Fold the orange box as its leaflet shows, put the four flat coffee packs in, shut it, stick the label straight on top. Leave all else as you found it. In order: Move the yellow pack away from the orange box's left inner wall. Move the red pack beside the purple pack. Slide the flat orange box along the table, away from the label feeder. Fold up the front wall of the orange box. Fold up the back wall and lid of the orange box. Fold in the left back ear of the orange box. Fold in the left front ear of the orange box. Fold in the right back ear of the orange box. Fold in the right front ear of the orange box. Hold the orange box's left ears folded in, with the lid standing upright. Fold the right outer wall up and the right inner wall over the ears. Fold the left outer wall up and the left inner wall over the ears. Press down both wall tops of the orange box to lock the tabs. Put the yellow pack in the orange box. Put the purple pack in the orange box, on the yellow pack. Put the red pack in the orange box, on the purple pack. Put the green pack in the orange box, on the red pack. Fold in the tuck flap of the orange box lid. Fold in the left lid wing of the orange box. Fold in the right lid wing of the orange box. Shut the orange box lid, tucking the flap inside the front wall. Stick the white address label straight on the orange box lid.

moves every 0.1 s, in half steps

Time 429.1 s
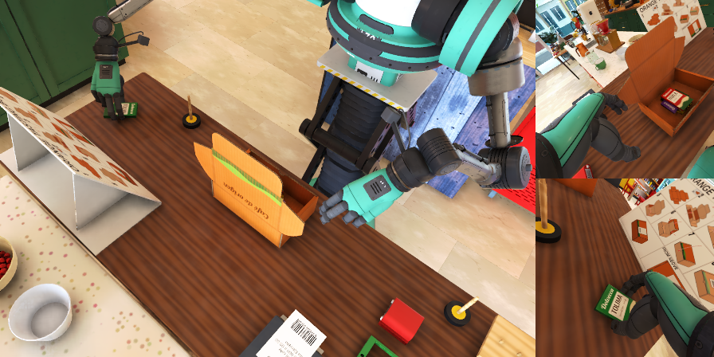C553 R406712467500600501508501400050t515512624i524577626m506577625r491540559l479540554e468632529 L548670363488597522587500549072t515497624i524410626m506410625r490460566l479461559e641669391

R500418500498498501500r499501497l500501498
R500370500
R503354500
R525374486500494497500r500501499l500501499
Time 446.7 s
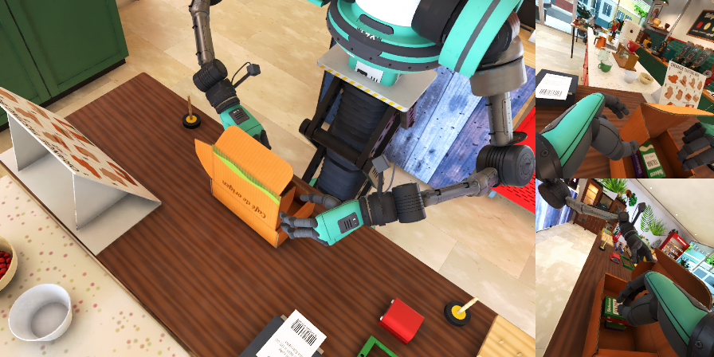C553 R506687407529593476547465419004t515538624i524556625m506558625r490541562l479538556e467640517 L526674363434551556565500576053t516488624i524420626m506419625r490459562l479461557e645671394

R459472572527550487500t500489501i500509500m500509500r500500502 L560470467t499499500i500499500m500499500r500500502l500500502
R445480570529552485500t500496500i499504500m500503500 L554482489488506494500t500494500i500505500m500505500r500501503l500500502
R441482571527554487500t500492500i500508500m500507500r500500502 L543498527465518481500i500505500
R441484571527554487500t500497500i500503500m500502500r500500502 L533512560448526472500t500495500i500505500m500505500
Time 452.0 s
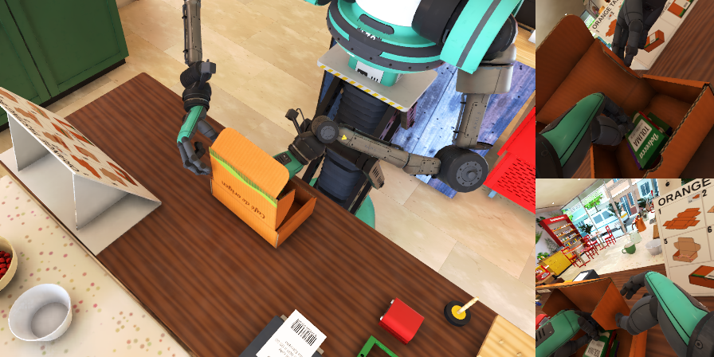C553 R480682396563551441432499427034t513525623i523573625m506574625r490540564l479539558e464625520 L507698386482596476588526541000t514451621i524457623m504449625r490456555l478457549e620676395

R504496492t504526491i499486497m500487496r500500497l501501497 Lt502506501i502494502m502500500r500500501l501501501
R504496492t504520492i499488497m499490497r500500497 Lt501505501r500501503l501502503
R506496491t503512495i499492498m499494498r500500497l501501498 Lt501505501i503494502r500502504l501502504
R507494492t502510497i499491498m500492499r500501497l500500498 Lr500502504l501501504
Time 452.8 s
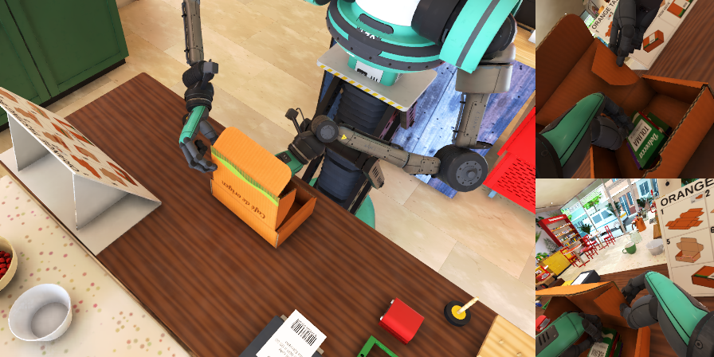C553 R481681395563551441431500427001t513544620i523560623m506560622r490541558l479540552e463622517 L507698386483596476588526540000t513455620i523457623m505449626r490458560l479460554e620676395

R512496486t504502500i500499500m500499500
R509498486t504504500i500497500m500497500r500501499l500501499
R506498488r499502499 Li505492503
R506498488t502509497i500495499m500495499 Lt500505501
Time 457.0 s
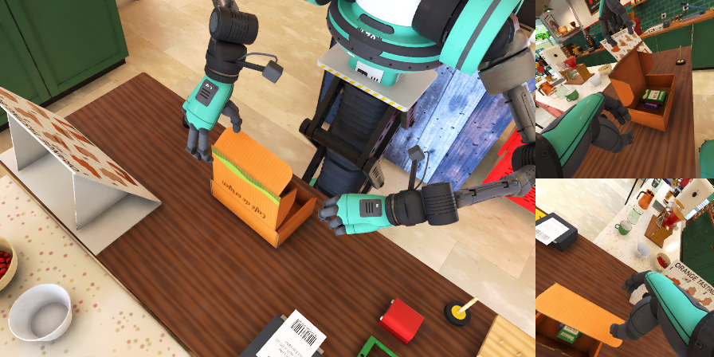C553 R484649383516598512433520429067t515505624i524588625m507588625r490540566l479539560e474592475 L547679363480593530598520504018t515469624i524436625m506436625r490460566l478461559e651656383

R553516447e539500435 L440530418489550529500i500505500m500505500
R523506480 L424536440493548523500t500496500i500505500m500506500
R502500499 L415538464495542516500t500496500i500505500m500506499
L417536480497536512500t500496500i500505500m500505500
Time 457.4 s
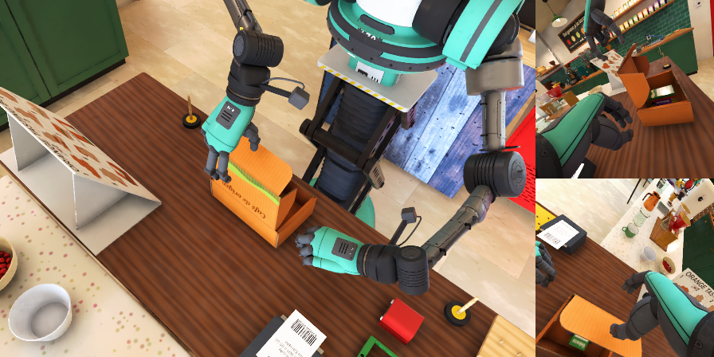C553 R492651373514598516433521429067t515505624i524588625m507588625r490540566l479539560e479592467 L531686347473590533586539467007t515465624i524443626m506443625r490460566l478461559e623659378

L420538491496530508500t500496500i500505500m500505500
L418540505493524508500t500496500i500505500m500505500
L415544524492516506500t500496500i500504500
L420544551495510504500t500496500
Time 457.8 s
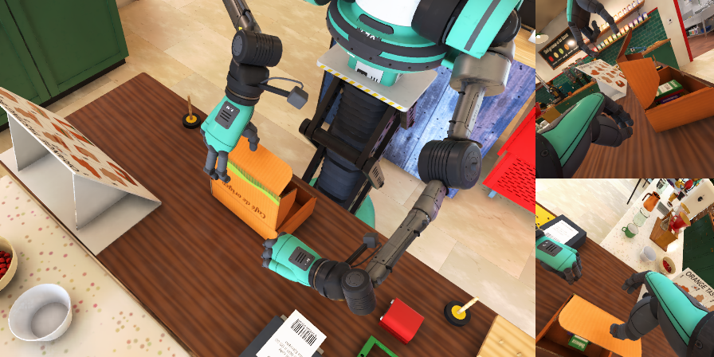C553 R492651373514598515433521429067t515505624i524588625m507588625r490540566l479539560e479592467 L514694348473589536576543451000t515460624i524448626m506449625r490460566l478461559e597651378

R500498503 L429542572500506500500t500496499i499503499m500502499
L434540581502504499500t501484494i498509497m499508496r500500498l501500498
L444534575503504500500t503475488i496513494m499512493r500500497
L470522553t502484494i498508497m499508496r500500497l501499497
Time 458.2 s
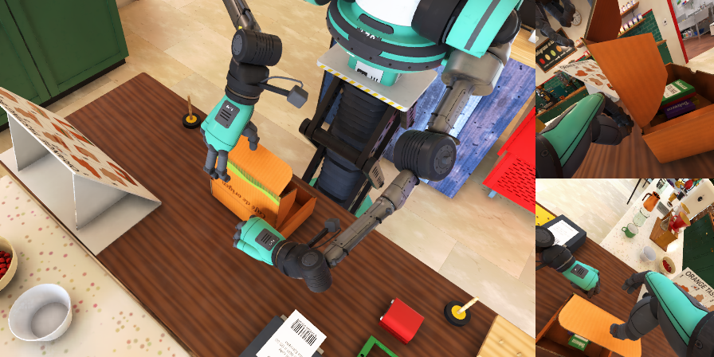C553 R492651374514598515433521429067t515505624i524588625m507588625r490540566l479539560e479592467 L501701363475589538574543448000t515456623i524451625m505451624r490460564l479461558e587653384

L499512531t501494498i499503499m501502499r500500497
L513506520t501500500i500501499m502500500r500500497l501500498
L516504521r500500497l500500498
Li500501499m500501499r500499498
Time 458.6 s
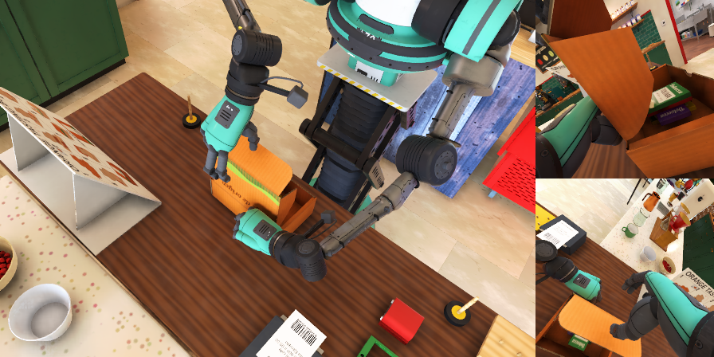C553 R492651374514598515433521429067t515505624i524588625m507588625r490540566l479539560e479592467 L501703368475589538574543448000t515458624i524450625m506450625r490460561l479460555e593659386

Lt501496499i499502499m500502499
Lt502486495i498507498m500506497
Lt502485494i498508497m500507496r500499499l500499499
Lt502484493i497509496m499508496r500499498l500499498
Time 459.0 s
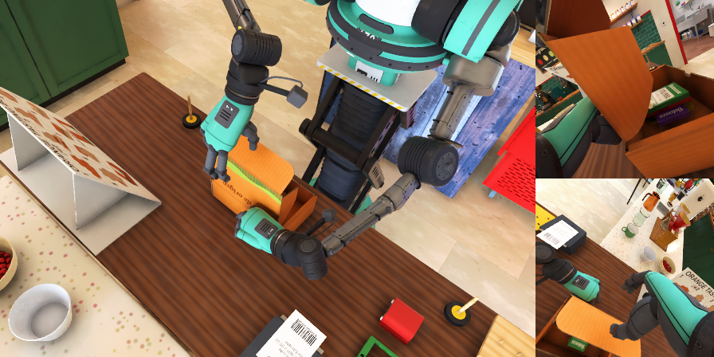C553 R492651374514598515433521429067t515505624i524588625m507588625r490540566l479539560e479592467 L502704369475589538574544448000t516456623i524450625m507450625r490459560l479460554e593660386

Lt502481491i497510495m498510494r500499498
L501498502t502478490i496512495m498511494r500499498l500499498
R502498503 L504496502t504475487i496514493m500512492r500499498
L504498502t504474486i495515493m501512493
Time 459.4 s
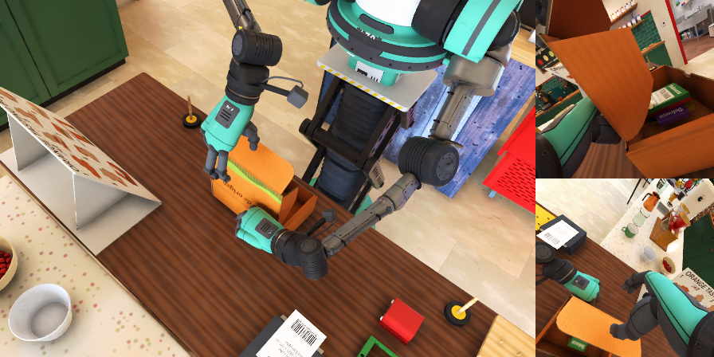C553 R492651374514598515433521429067t515505624i524588625m507588625r490540566l479539560e479592467 L502703369475589539574544448000t515453622i523450625m505453623r490458557l478458552e594660386

Lt504474484i496516491m499512492
Lt503481489i500515493m500509495r499499498l500499498
Lt501489494i501510496m499505498
Lt498498498i500505499m498500500r500499498
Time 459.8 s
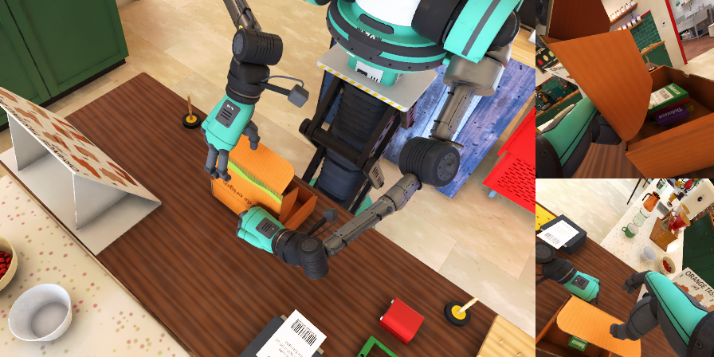C553 R492651374514598515433521429067t515505624i524588625m507588625r490540566l479539560e479592467 L502703369475589539574544448000t518453622i523447626m507453623r490457555l478458550e594660386

R506506505 Lt498498498r500499499
R517516515500498500500 Lt501489494i497509496m500505497r500500501l501501501
R524526525500496500500 Lt503478489i496514493m500510494
R526530528500494500500 Lt503475487i496516492m500511493
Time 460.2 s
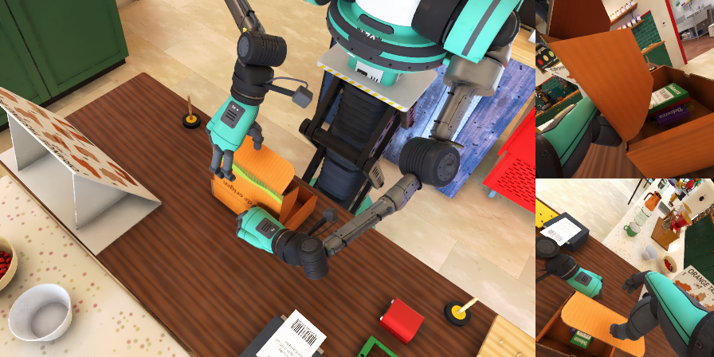C553 R494653376514598515433521428067t515505624i524588625m507588625r490540566l479539560e478592469 L502703369475589539574544448000t515454621i524450625m504454623r490457555l478458550e594660386

R527528529 Lt504474486m500511492
R527526529500498500500 Li495516492m498511493
R529526531t500501500e496498508 Li499521490
R527526529502500499500e496498508 Lt502482490i500516493m499508495r500499498l500499499
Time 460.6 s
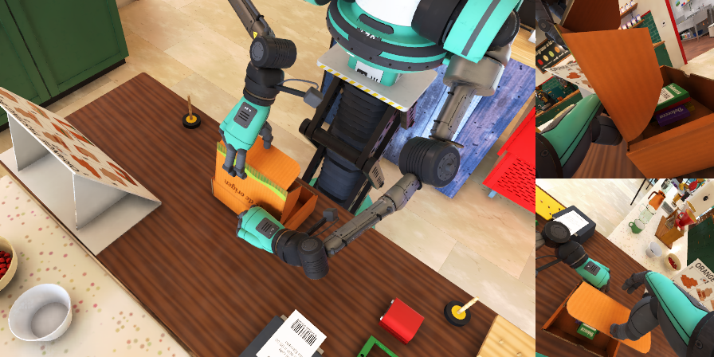C553 R500660382513598515435520427067t514505624i524588625m507588625r490540566l479539560e476593471 L502703369475589539574544448000t517452621i524449625m506454623r490457556l478458550e594661386

R525530526503500498500t501503500i500498500m500499500e496502505 Lt500491495i497509497m498504498l500499498
R519536521505500496500 Lt498499499i498504499m498500501r500499498
R511540514506500495500t501502500 Lt497506501i499501500m499496502
R504538505510500493500t501509500i500495500m500496500r500500499l500500499 Li500501500r500501502l501501502
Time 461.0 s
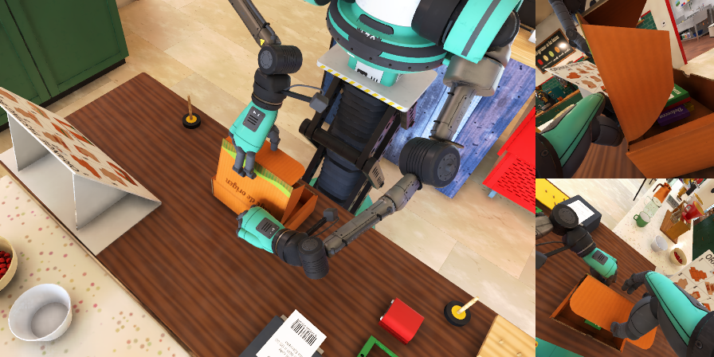C553 R504666387515597518436524427063t515508624i524586625m507587625r490540566l479539560e475595472 L502703369475589539574544448000t516454621i524448626m504453624r490456554l478457549e594661386

R499536498510500490500t501517499i500491500m500492499r500500497l500500498 Lr500502504l501502504
R498528497508500491500t502529496i499485499m499486498l501500497 Lr500502505l501502504
R498522497507500492500t501519498i499491500m500492499r500500497 Ll501501503
R500518500508500494500t500512499i499491500m500493500r500500497l501501497 Lr500500502l500501502
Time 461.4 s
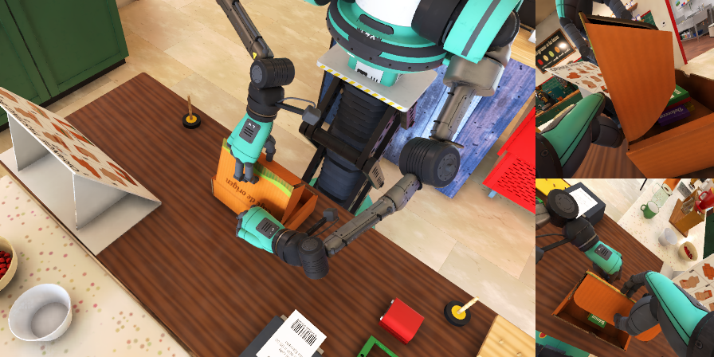C553 R504671386521595524437532429037t516524623i523576625m506577624r490540563l479539557e475599469 L502703369475589538574544448000t516455621i525448626m505453624r490458559l479459553e594661386

R501516502506500495500t500501500i500497500m500498501 Lm499497502
R501512502t499500500i501499500m500500501r500501498l500501498 Lt499503501r500500501l500500501
Rt500502499
Ri500501500r500501498l500501499 Lt499503500
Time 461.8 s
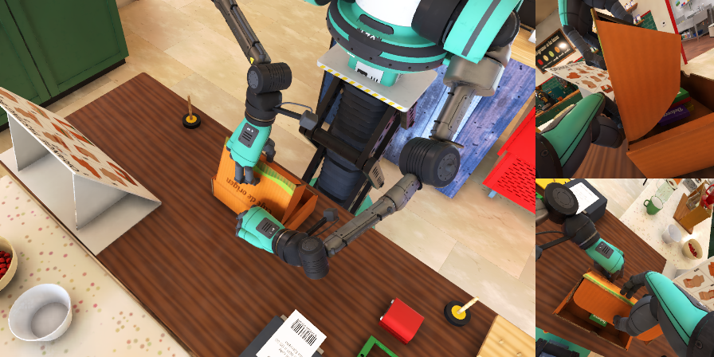C553 R504673387523594526438535430040t515520624i523574625m506576624r490541561l479540555e475600469 L502703369475589539574544448000t515456621i525449626m504451625r490458560l478460554e594661386

Rl500501499
R502506503t500502500i500501500m500501500 Lt500501500
R510516513493500508500t500501500i500499500m500500501r500500501 Lt501495499i499503499m500503499r500501501l501500501
R518528524485500517500t500499500i501500500m500501500l500499501 Lt502482493i497510496m500509495l501500500
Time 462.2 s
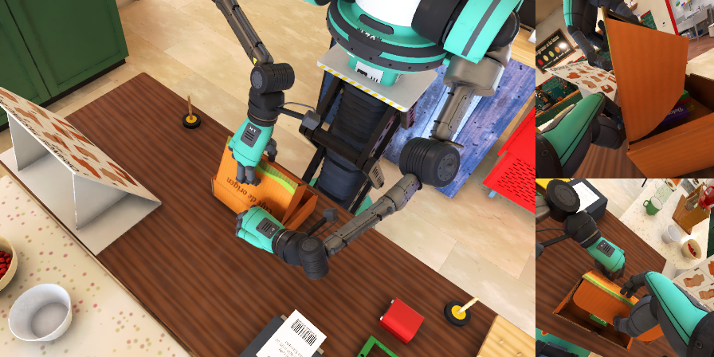C553 R505674387522594525437533429043t515518624i524575625m506577625r490541559l479541553e475600469 L502703369475589539574544448000t515458621i524449626m504450626r490459560l479460555e594661386

R522532529479500521500t500499500i500501500m500501500 Lt504472485i495515492m499514490r500500499l500500499
R521530527474500522500t500502500i500501500e499488508 Lt503480490i496511494m501510493r500500497l500500498
R519528525471500525500t500502500i500501500m500501500e501488504 Lt502491495i498506497m500505497l500499498
R518528524472500526500t500502500i500502500m500502500e505496494 Lt498499499i500504499m497500500r500499497l500499498
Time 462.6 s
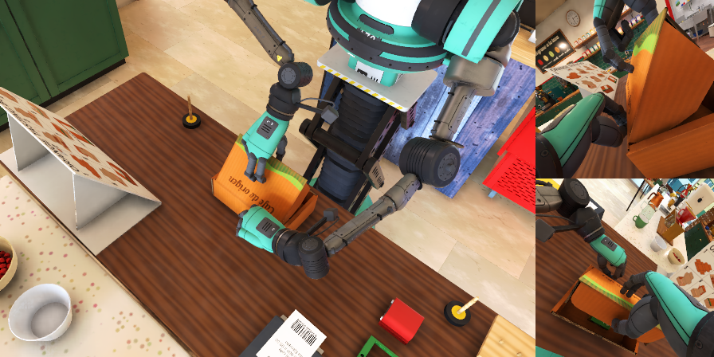C553 R509680392504600505434507425049t516514624i524577625m506579625r490541560l478540554e474597471 L502703369474589539574544448000t516452620i525449625m506453624r490459558l479459553e594661386

R517530522472502526500i500502500e508504484 Lt497506501i500500501m497497502r500499497l500499498
R515530519472502526500t499503500e512512476 Lr499499499
R513530517471502525500t499504500e512518473 Lr499500501l500500501
R513532517471500525500i500502501m500501500e516524468 Lt499504501r500500503l501501502
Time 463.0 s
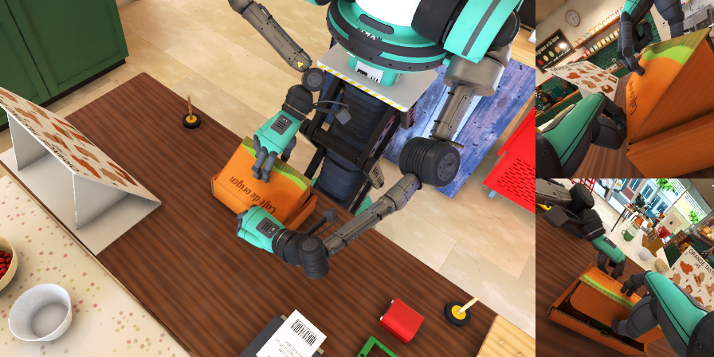C553 R512685395487598486435481426052t515513624i524579625m506581625r490541560l478540554e476599467 L502703369474589539574544448000t514457620i524450626m504450625r490458557l478459552e594661386

R511536517471500525500 Ll501501503e502496493
R512538516475500524500t499501500i500504500m500503500r500500501l501500501 Lr500500502
R510524513t499500500i499504500m500503500r500500502l500500502
R509514511497500502500t500499500i499504500m500503500r500499503l500500503
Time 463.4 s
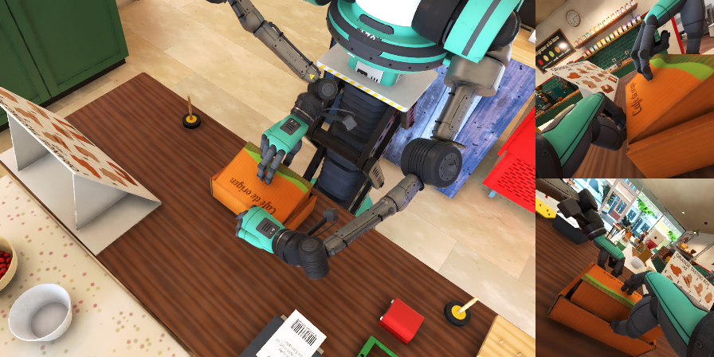C553 R514691398475593473439463430058t515512624i524585625m506585625r490541562l478540556e480605460 L502703369474589539574544448000t514458621i524450625m504450626r490458560l479460554e595660385

R506504508504500495500t500496500i499505500m500505500r500499503l500500502 Lt501500501m500501500
R506504508507500492500r500499503l500500502 Li500499500
R509504508513500487500t500493500i500505500m500505501 Lr500500501
R509506508518500484500l500500501 Li500499500m501501499
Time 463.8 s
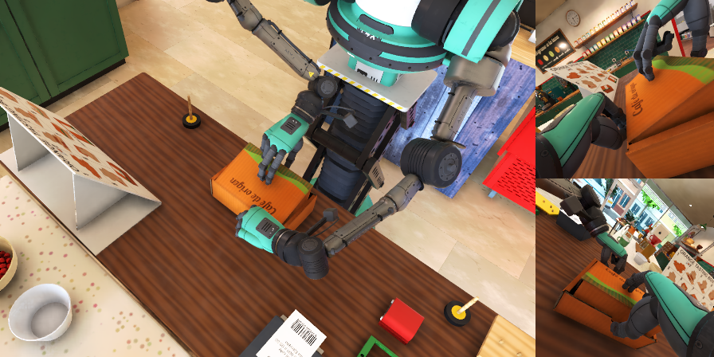C553 R516692400481596479437471428070t515507624i523592625m506593625r490540565l478540558e479605461 L502703369475589539574544448000t514458622i524451625m504450626r490458560l479460554e595660385

R509508508524500479500r500500501l501500501
R508510507529500475500m500499500
R506514505531498471500i500498500m500497500e484496525
R504514505529498473500i500497500m500495500l500499501e489496519 Le497498500
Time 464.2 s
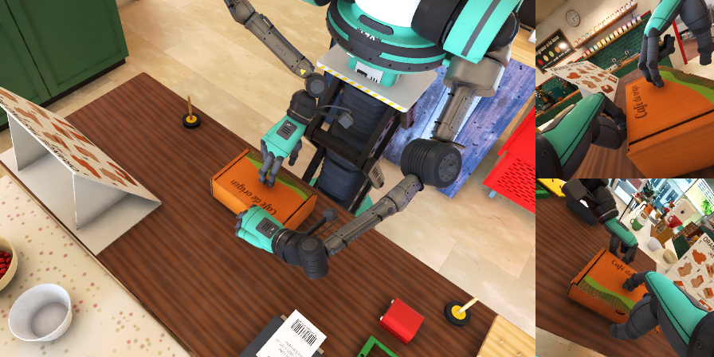C553 R517694402497600498434496425073t515505624i523591625m506595625r490540566l479540559e476604466 L502703369475589539574544448000t514459622i523452625m505450625r490458561l479460555e595661385

R502510503518500481500m500495500e494500509
Rm500494501 Le496492501
Rm500492501 Lm500502500
hold
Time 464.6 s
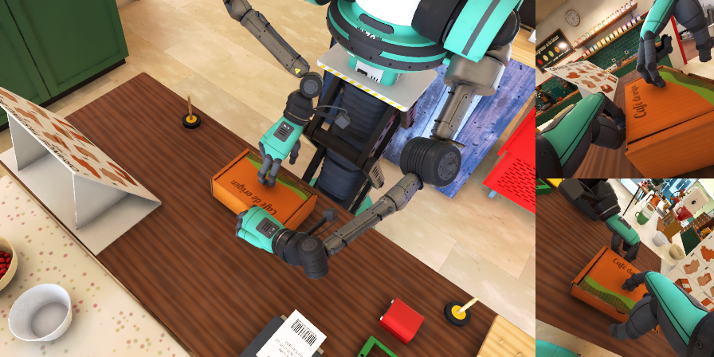C553 R518694402502600502434502425073t515505624i523590625m506596624r490540566l479539560e475604467 L502704369475589539574544448000t514459622i523452625m505450626r490458561l479460555e595660385

Rm500491502 Lm500502499
R504500505505500496500m500490502 L503484488
R502476506m500490502 L508458468
R501454504m500490501e498468517 L519434455t501500500i501497501m500500499l500500501
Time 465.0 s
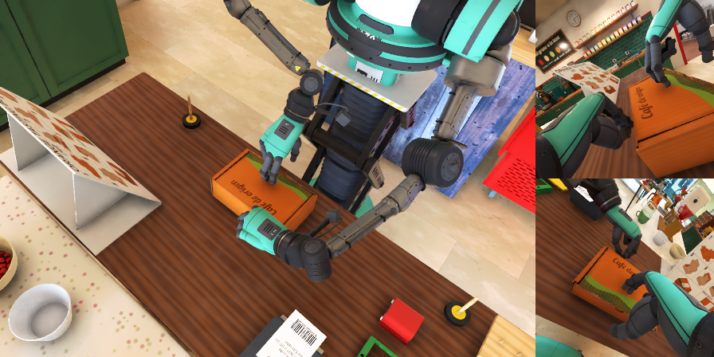C553 R518691402503600503434504425068t515505624i523589625m506586626r490540566l479539560e475603468 L503698365474589539574544448000t514459622i523452625m505451625r490458561l479460555e595659384

R500438500m500499500 L532426456t500503501i501494502m500497500r500500502l500500502e522478473
R492450499500484500500t500501500i500499500m500499499 L542428463t500508501i502489502m500492500r500502504
R471466492497456500500t501508500i500496500m500497499r500501499l500500499 L544424466t500509501i501490501m500491500r500501504l500500502
R455490494497434500500t500502500i500498500m500497500r500501500l501500500 L550442477500490497500i501490501m501493500r500501503l500500502
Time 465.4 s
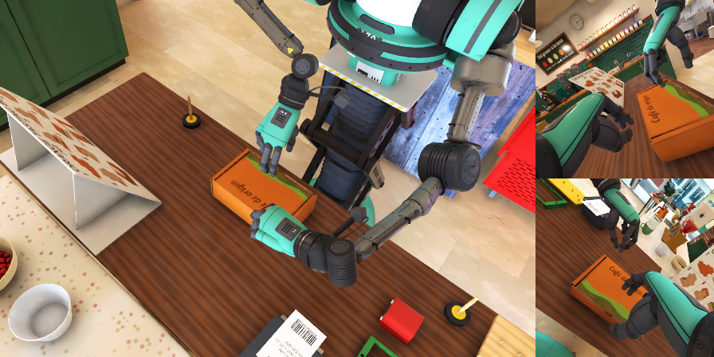C553 R515683401502600504449505414062t515508624i523587625m506583625r490540566l479539559e473596475 L512683358474589538574543449007t514466623i524445627m505443625r490460565l478460557e601655379

R447494493494426499500t500505500i500495500e468496583 L555462486497470492500i501491501r500500502
R447496493494424499500t500504500i500495500m500496500r500500501e476498574 L562480495493454488500t500500501i501493500
R451496492496424501500i500495500e479508564 L566484500492448486500i500495500l500501501
R454494492496428501500t500504500i500495500m500495500e483512551 L562482503491452489500i500496499
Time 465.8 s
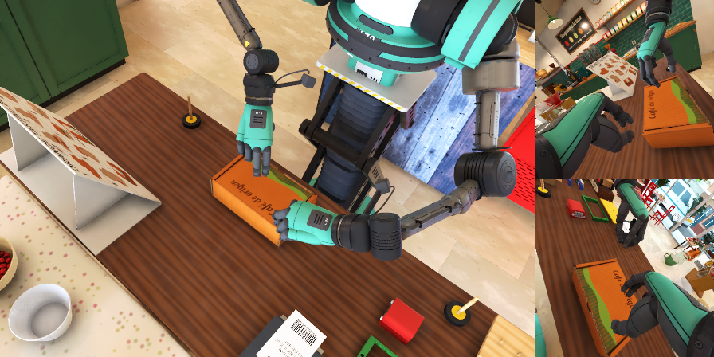C553 R506682401501600504493504400054t515512624i523582625m506580625r490540566l479539560e467597489 L522679356472592527588536469011t514467624i524442628m506441625r490460566l478460558e623661379

R457496493494436499500t500504500i500495500m500496500e490508533 L554484501493458490500t501499500
R457496493494442499500t500504500i500495500m500495500e489520526 L547486502493460490500t501499501l501500501
R457496493496442501500t500504500i500495500m500495500e484556522 L546488500494460489500i500501498
R457496493496440501500t500504500i500495500e482578519 L548488501494460489500
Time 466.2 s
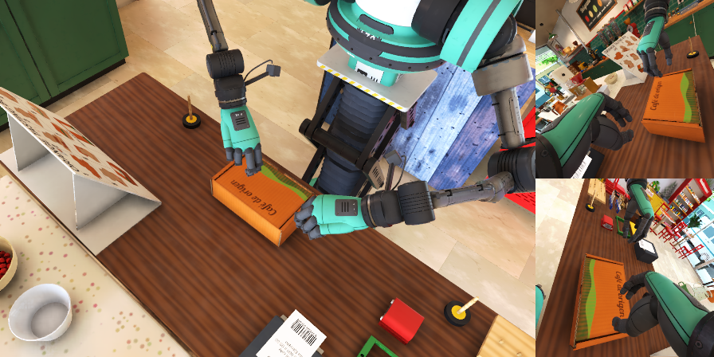C553 R496681399499600502540502408042t515517624i523576625m506573625r490540566l479539560e465602495 L534676356473596512596527498011t515466625i524440626m506441625r490460566l479461560e641659381

R455498494496436501500t500504500i500495500m500495500e488580507 L550488500493458490500e573468507
R454496495496432501500t500504500i500495500 L553486497491454492500
R459496496494438499500t500504500i500495500 L553484490489452496500t500501500i500498500m500498500
R478498497496462498500t500504500 L547488479485450504500
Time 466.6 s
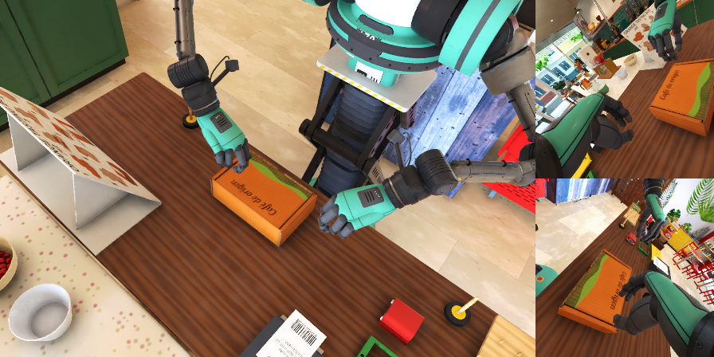C553 R488681398500600500574500433032t515522624i523569625m506569625r490540566l479539560e463615494 L544674354476597497593524527012t515466625i524440625m506440625r490460566l479460560e656652383

Rt500504499m500497499r500500499 L534490466481454512500t500504500i500496500m500496500
Rt501513497i500494499m500493498r500500497l500500498 L518494454478462524500t500503500
R500500500501500502500t499500500i501500500m501500500r499500500l499500500 L502498443474470532500t500504500i500497500m500497500
Rt499498501i500501500m500502501r500500501 L491504436472476539500t500503500i500497500m500497500
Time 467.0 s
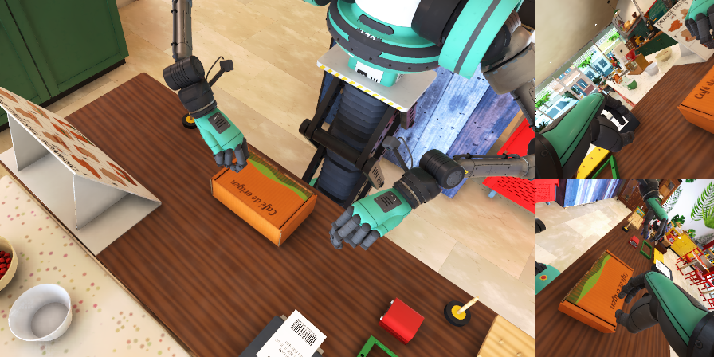C553 R488681398500600500576500435023t515528623i524566625m506566624r490540565l479539559e464616493 L546672344462589474578546543019t515470625i524436625m506436625r490460566l479460560e664653390

Rm500504501l500500501 L485506434470480540500t500503500i500497500m500497500
L481510432470482543500t500504500i500496500m500496500
Ri500501500 L479510433470482543500
L479512433470482543500t500504500i500496500m500496500
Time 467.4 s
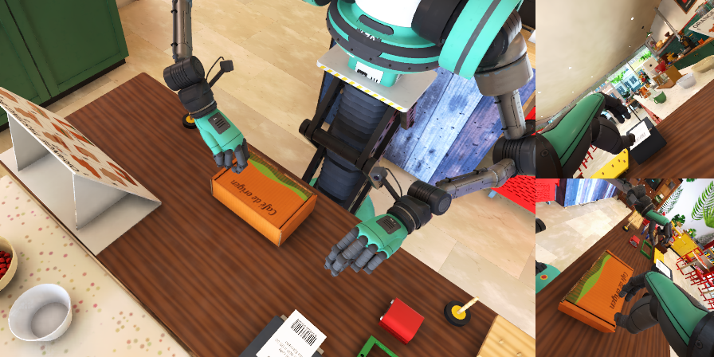C553 R488681398499600500576501435029t515525624i523568625m506569625r490540566l479539560e464616493 L542672329443567453554574539028t515474625i524432625m506432625r490460566l479460560e657670402

L479518436470482540500
L478536441474484538500t500504500i500496500m500496500
L480544455479486529500
L487530477488492517500
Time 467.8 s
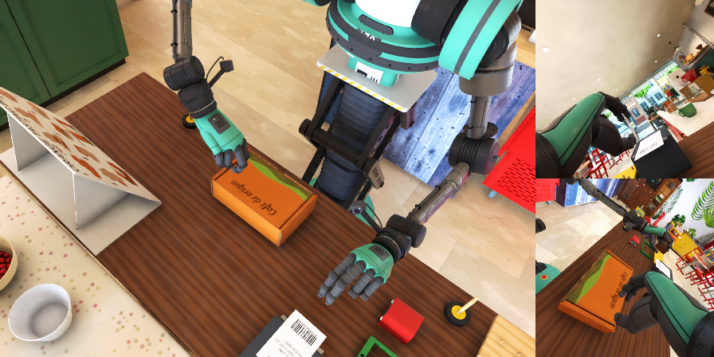C553 R488681398499600500576501435029t515524624i523569625m506569625r490540566l479539560e464616493 L538677318435544437532590530036t515478625i524428625m506428625r490460566l479460560e638684413

hold
L500500500
hold
hold
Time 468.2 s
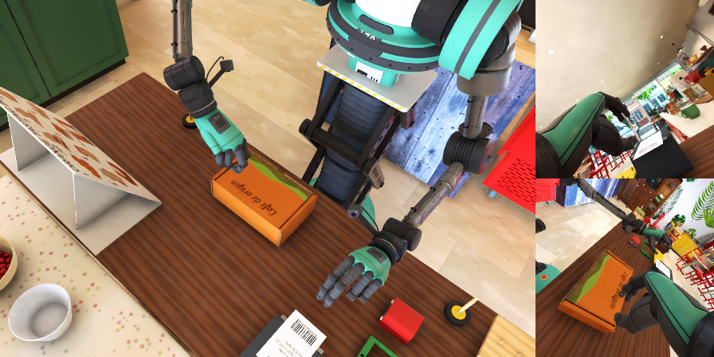C553 R488681398499600500576501435029t515524624i523569625m506569625r490540566l479539560e464616493 L538678318435542437530591529036t515479625i524427625m506427625r490460566l479460560e635685415

hold
L499500498
R500500500 L499500498
hold
hold
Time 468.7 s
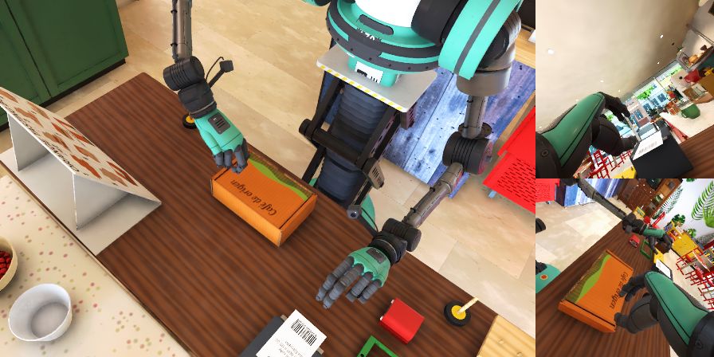C553 R488681398499600500576501435029t515524624i523569625m506569625r490540566l479539560e464616493 L538678317435542437530591529036t515479625i524427625m506427625r490460566l479460560e635685414

L498520497
L494540492
L493552490500498500500
L491550489
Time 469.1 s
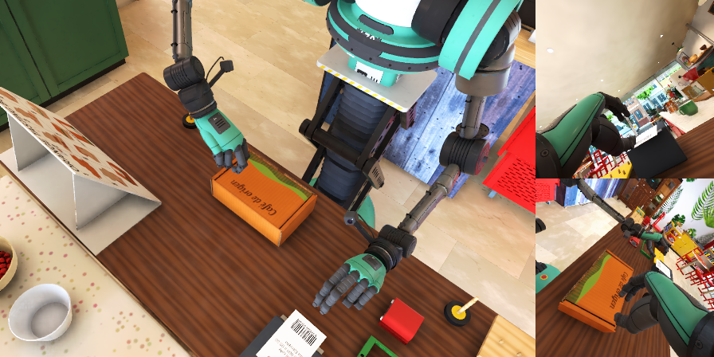C553 R488681398499600500576501435029t515524624i523569625m506569625r490540566l479539560e464616493 L537683316435542437530591529036t515479625i524427625m506427625r490460566l479460560e633685415

L489546486
L483540481
L474528472
L468514469
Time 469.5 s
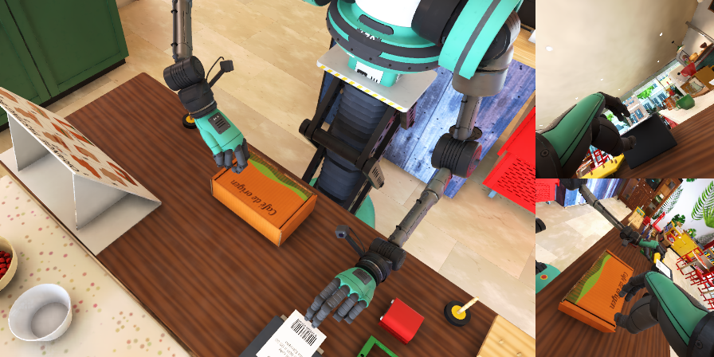C553 R488681398499600500576501435029t515524624i523569625m506569625r490540566l479539560e464616493 L533692312436542436530591530036t515479625i524427625m506427625r490460566l479460560e627685412

L479504479
L491502492
L500500500
Lt500495500i500502500m500503500
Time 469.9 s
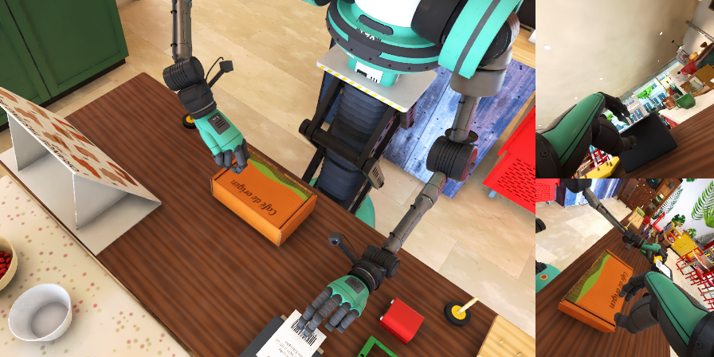C553 R487681398499600500576501435029t515524624i523569625m506569625r490540566l479539560e464616493 L530693309436542436530591530036t515479625i524427625m506427625r490460566l479460560e623684409

Lt500493500i500504500m500505500
Lt500493500i500504500m500505500
Lt500494500i500504500m500505500
Lt500495500i500504500m500505500
